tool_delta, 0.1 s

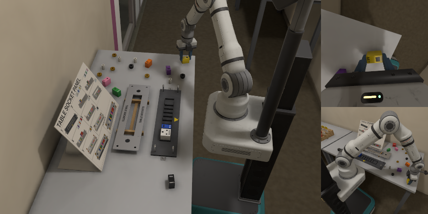R 168 1113 1639, 0 100 0, 96 0 28, 44. Base. Camera 1145, 1 68 73, 100 -1 0

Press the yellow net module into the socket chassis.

R500500497500500499490 B500500500
